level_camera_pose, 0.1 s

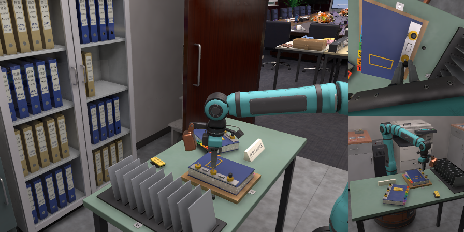R 151 588 979, 0 100 0, -13 0 -99, 13. Base. Camera 695, 0 38 93, 100 0 0
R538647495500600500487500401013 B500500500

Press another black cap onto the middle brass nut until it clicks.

R538647495500600500487500401000
